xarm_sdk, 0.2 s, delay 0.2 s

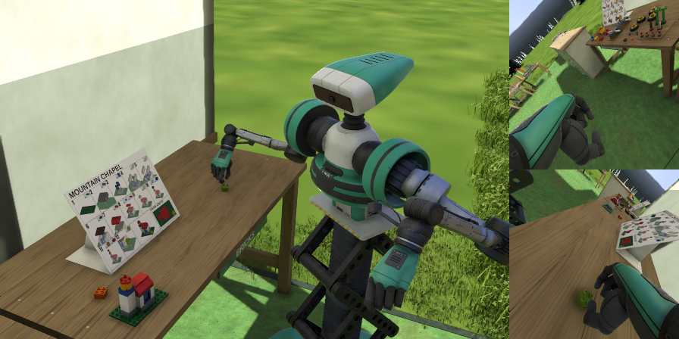R 146 -640 822, 0 0 -100, 80 61 0, 12, tips 17 28 107, 18 66 107, 6 44 75, -10 40 67, -21 39 60. L 356 499 1092, 0 0 -100, -95 -31 0, 12, tips 17 -27 107, 17 -66 108, 6 -43 74, -10 -40 66, -22 -39 60. Base. Camera 1013 1072 1798, -46 -78 -43, -87 50 3
right.set_servo_cartesian([146.1, -640.2, 822.3, -179.9, 0.2, 127.3])
right.set_gripper_position(109)
right.move_thumb(17.3, 27.6, 106.8)
right.move_index(17.7, 66.4, 107.4)
right.move_middle(6.4, 43.5, 74.5)
right.move_ring(-9.8, 40.3, 66.6)
right.move_little(-21.2, 39.1, 59.8)
left.set_servo_cartesian([355.8, 499.3, 1092.3, -179.9, 0.0, -72.0])
left.set_gripper_position(109)
left.move_thumb(16.9, -27.3, 106.6)
left.move_index(17.3, -66.1, 107.7)
left.move_middle(6.2, -43.1, 74.3)
left.move_ring(-10.1, -40.4, 65.8)
left.move_little(-21.7, -39.0, 59.8)
base.move(0.0, 0.0, 0.0)

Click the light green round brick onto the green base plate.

right.set_servo_cartesian([147.0, -640.4, 799.8, -180.2, 0.3, 127.3])
right.set_gripper_position(105)
right.move_thumb(17.4, 27.8, 106.8)
right.move_index(17.6, 66.5, 107.4)
right.move_middle(6.4, 43.5, 74.6)
right.move_ring(-9.8, 40.2, 66.7)
right.move_little(-20.6, 38.7, 59.4)
left.set_servo_cartesian([356.1, 499.2, 1092.3, -179.9, 0.0, -72.0])
left.move_thumb(17.0, -27.2, 106.7)
left.move_index(17.5, -65.6, 107.2)
left.move_middle(6.2, -43.3, 73.8)
left.move_ring(-10.1, -40.5, 65.3)
left.move_little(-21.4, -39.0, 59.9)
